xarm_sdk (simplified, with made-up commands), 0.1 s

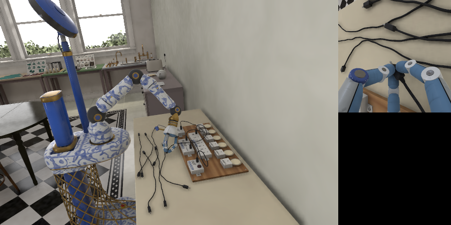R 454 -173 53, -37 -54 -75, 44 62 -66, 6, tips 0 -8 145, 12 4 146, -11 4 146. Base. Camera 347 -1290 750, 12 92 -38, 98 -16 -9
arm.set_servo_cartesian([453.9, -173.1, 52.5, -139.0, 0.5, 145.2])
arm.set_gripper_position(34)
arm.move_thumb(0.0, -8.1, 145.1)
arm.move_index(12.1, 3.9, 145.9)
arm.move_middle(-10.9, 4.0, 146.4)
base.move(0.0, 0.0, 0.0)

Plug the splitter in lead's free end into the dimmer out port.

arm.set_servo_cartesian([463.5, -171.3, 86.8, -142.8, 1.2, 144.2])
arm.set_gripper_position(0)
arm.move_thumb(0.0, -1.4, 141.4)
arm.move_index(-1.2, -0.8, 139.2)
arm.move_middle(2.9, -1.7, 138.9)
base.move(0.1, 0.0, 0.0)
